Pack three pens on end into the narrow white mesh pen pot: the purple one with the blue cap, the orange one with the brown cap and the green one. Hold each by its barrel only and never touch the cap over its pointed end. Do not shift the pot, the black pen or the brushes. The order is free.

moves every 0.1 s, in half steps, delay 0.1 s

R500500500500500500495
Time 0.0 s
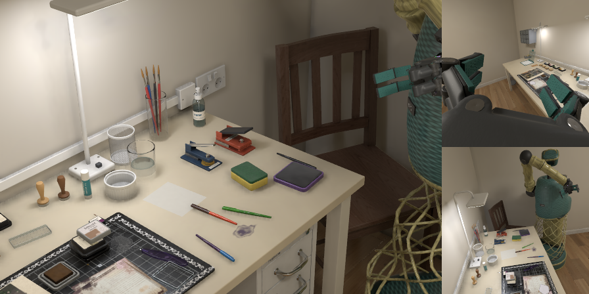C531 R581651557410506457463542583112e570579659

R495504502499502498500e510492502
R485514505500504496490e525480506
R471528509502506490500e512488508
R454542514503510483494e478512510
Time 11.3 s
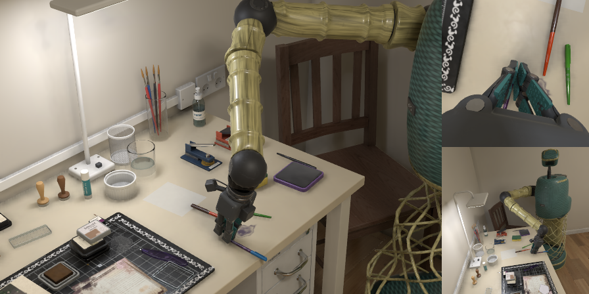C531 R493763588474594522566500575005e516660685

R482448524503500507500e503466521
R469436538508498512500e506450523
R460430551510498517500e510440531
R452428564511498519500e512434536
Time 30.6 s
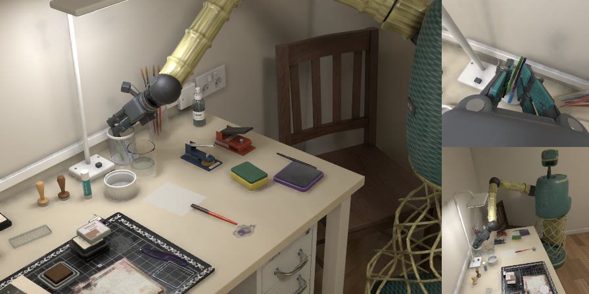C531 R415738687431564534553513584018e527630731

R526450484494506501500e517468512
R533452476488510503500e516470510
R537458470480520505500e515474509
R541466464473528504540e510482507
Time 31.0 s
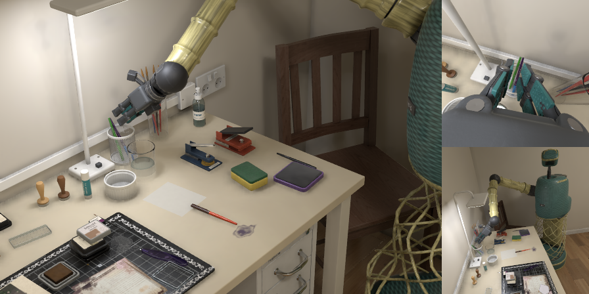C531 R422728682433566533559522577018e531624733

R543476459468534506500e507490506
R545482455466538507500e503496503
R546488452465540505500
R547490450465540505500
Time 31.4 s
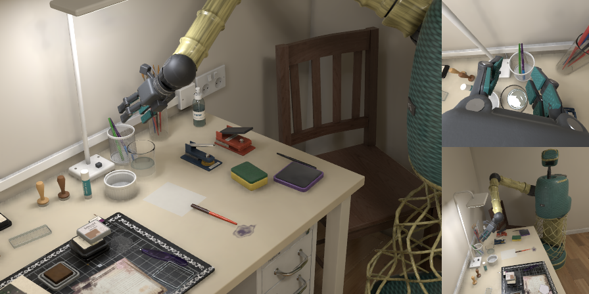C531 R431724672439572533576542550058e532622734

R548492452465542505500e498502496
R550494451465544505500e497506497
R548498452466544502500e494506492
R548500452468544502500e492506488
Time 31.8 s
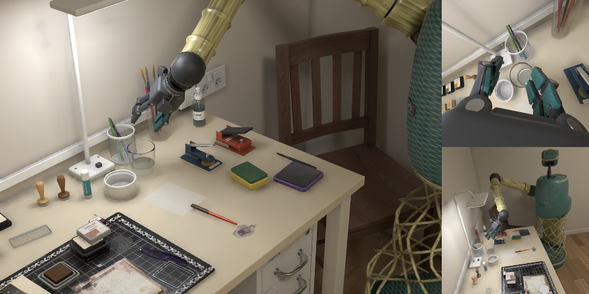C531 R442722661446578532584553511058e531623733

R550502451470544501500e493506485
R552506450470546503500e493510484
R550508451470546503500e491512484
R549510449472548502500e490512483
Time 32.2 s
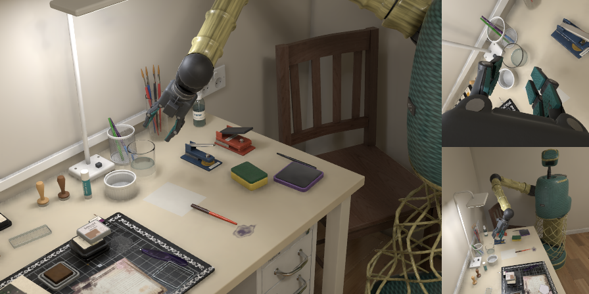C531 R453724650455584530579553470058e529624730

R549512449472548502500
R550516451474548501500
R549518453474548501500e489514481
R549520453475548503500e489516481
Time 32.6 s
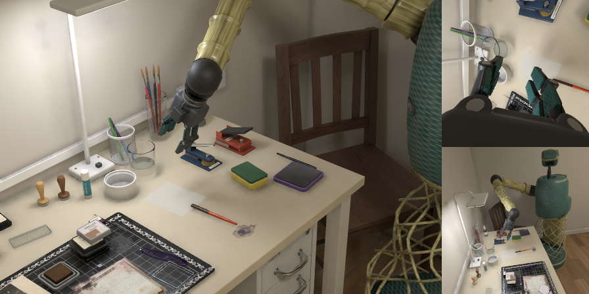C531 R463727639464589527561545434058e527627725

R548524452477550504500e490514478
R548524452477550504500e488516475
R546528452477550504500e489516476
R547530454478550506500e490516474
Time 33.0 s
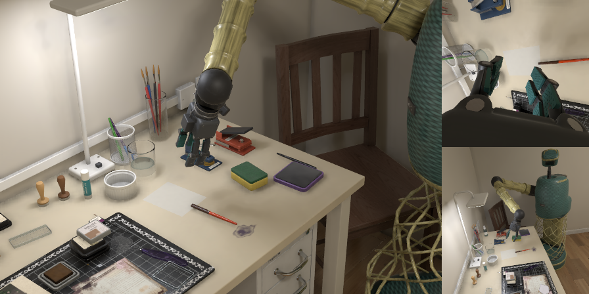C531 R474732629470593523530532410058e525630719

R545530455481550506500e491514471
R545532455482550508500e490516469
R545536455482552508500e490518467
R544536458483552510500e490516465
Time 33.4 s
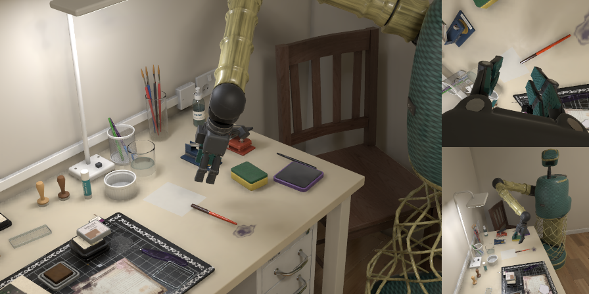C531 R483740619473594521491519402058e522633712

R543536459483550512500e492514459
R541536459484548514500e493514457
R534534465488542512500e493514461
R529528471489536509500e495514465
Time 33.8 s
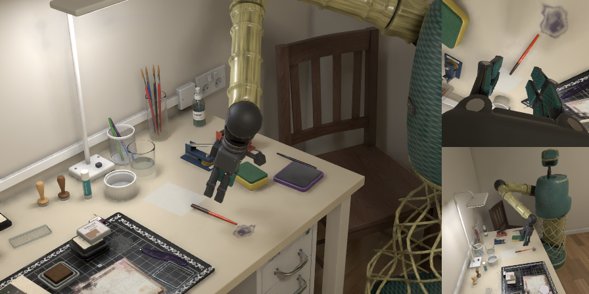C531 R492748610471594520456506410058e521636703

R519518480493526508500e497508475
R513510490495516504500
R506504495
R502502499500502500500
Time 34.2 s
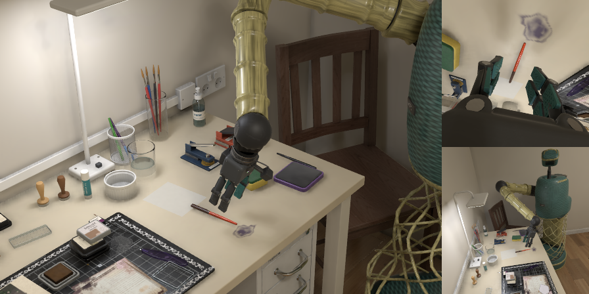C531 R495751607470593521444501417058e520638699

R500500500
hold
hold
hold
R499510498500500500476
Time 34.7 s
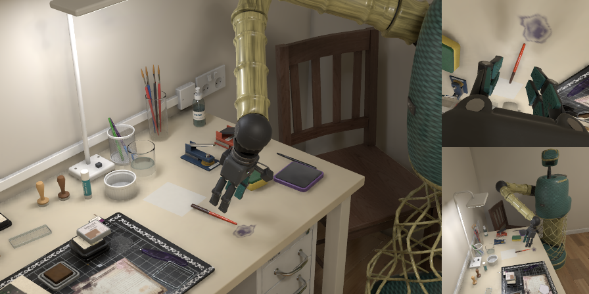C531 R495751607470593521444501417058e520638699

R501524497
R500540496499498503500e492526493
R500550496
R501548497
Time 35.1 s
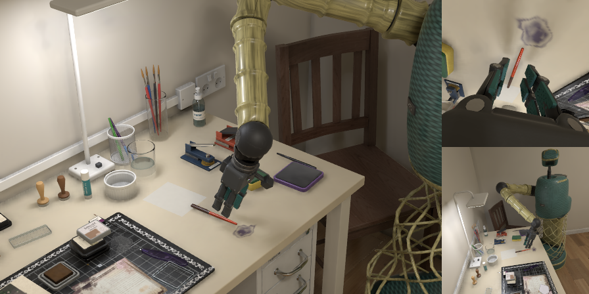C531 R495759606469593520444500417034e519642697

R501536497500498500500
R501522497
R500512500
hold
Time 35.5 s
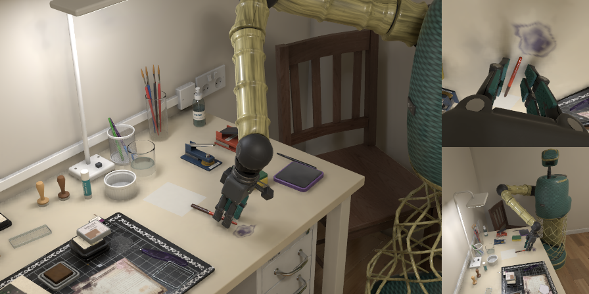C531 R495764606469593520445500416034e518645695

hold
R500506500500500500490
R500506500500500500490
R500506500502500499490
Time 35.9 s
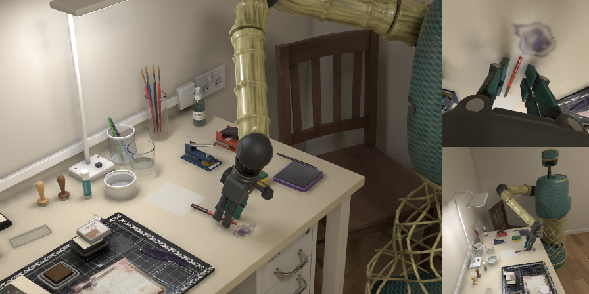C531 R495764606469593519445499416025e518645695

R500506500502500499490e497510503
R501506502500500500476e498508501
Re499504498
R499504503503500501500
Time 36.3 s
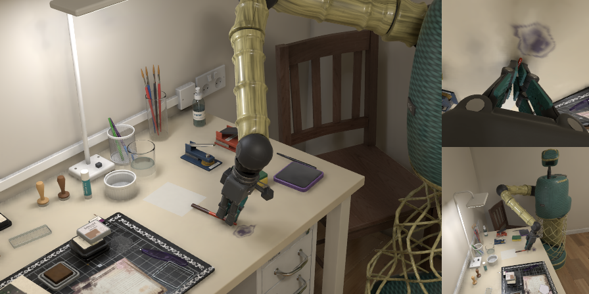C531 R495764606469593519445499416005e518646696

hold
hold
hold
R499496503
R499486503502498499500
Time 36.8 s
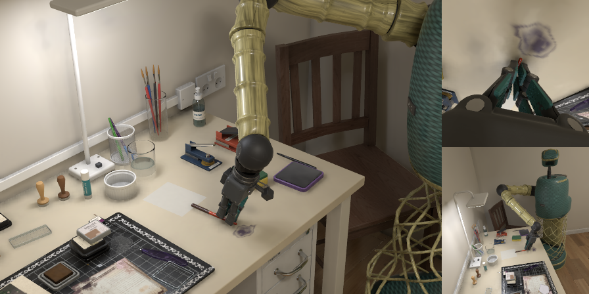C531 R495764606469593520445500416005e518645695

R494470505503492497500e503484516
R490458511504482494500e504480529
R483452521507470490500e507474539
R478452528510462489500e508472542
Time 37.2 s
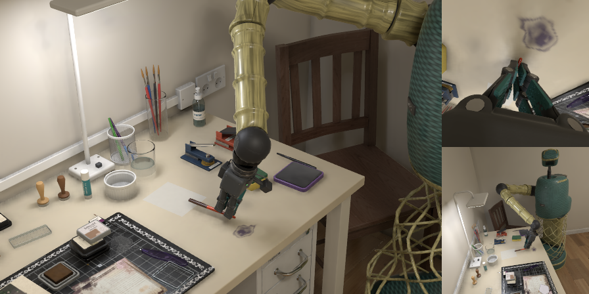C531 R493757608470594519454503411005e519641701

R472452530512456488500e508474542
R469454534514450487500e509476544
R470456536516448486500e509478540
R468454536517448490500e510478537
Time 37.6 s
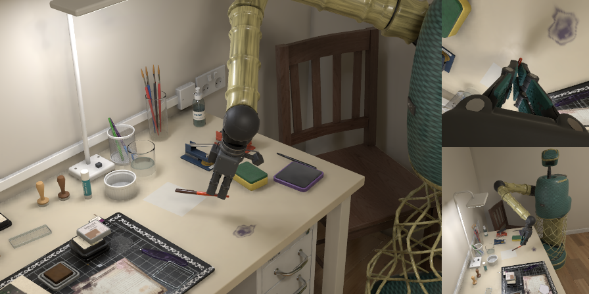C531 R487747615473594518488515402005e521635710

R468456536518450492500e511476530
R466458537518450492500e512476532
R465458538519448494500e511478530
R465458538520448495500e513478529
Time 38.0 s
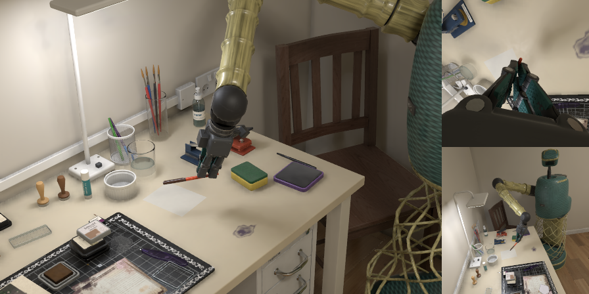C531 R480737623472594520527528408005e524631717

R465460540522450494500e514476526
R464460541523450496500e513476525
R464462541523450496500e513476525
R464464541523450498500e514476522
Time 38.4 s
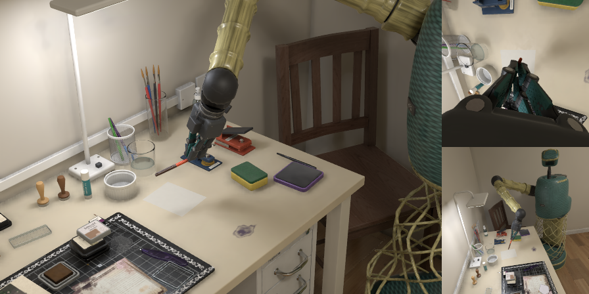C531 R472728632467591523560540430005e527626723

R464464541525450497500e516476521
R464464541525450497500e516478521
R464466541526452499500e516478521
R463468543528452498500e514480522
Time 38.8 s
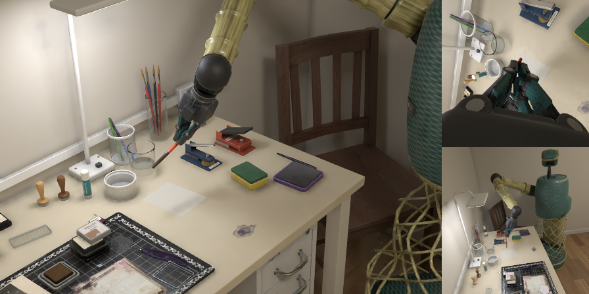C531 R464721642459588526581548465005e531621728

R463468543530454497500e515480519
R460468542530454499500e515480519
R461472544530454499500e515482519
R461474544530454497500e516480521
